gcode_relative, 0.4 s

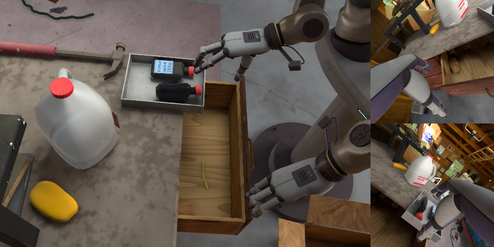R 545 -135 366, 38 -13 -92, 87 -30 40, 106, tips 17 -12 136, 28 115 137, 6 115 138, -11 30 88. L 551 198 318, 0 0 -100, -100 7 0, 106, tips 17 12 136, 28 -115 137, 5 -116 138, -18 -116 134. Camera 875 321 1054, -24 -43 -87, -92 39 6

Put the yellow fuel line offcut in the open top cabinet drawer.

T1 G91 G1 X-1.3 Y-6.5 Z-9.3 A-0.8 B-1.7 C-0.8 S84.2
T1 M100 (thumb) 0.0 13.5 0.7
T1 M100 (index) -1.8 -14.9 0.5
T1 M100 (middle) 0.0 -16.7 0.0
